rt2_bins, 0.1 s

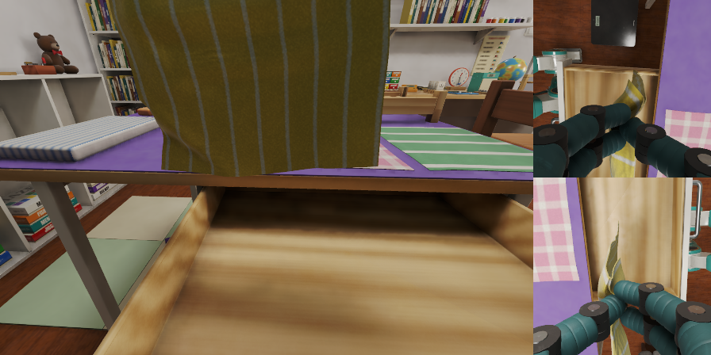R 402 -41 1071, -1 0 -100, -100 1 1, 0, tips 0 -6 145, 12 2 146, -12 6 147. L 401 139 1068, -2 0 -100, 100 0 -2, 0, tips 0 7 145, 12 -2 146, -12 -4 147. Base. Head 3 26. Camera 185 5 921, 90 5 -43, 5 -100 0

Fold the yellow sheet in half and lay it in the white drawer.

0 128 128 128 128 128 128 255 128 128 128 128 128 128 128 128 128 128 128 128 128 128 128 255 128 128 128 128 128 128 128 128 128 126 115 128 128 128
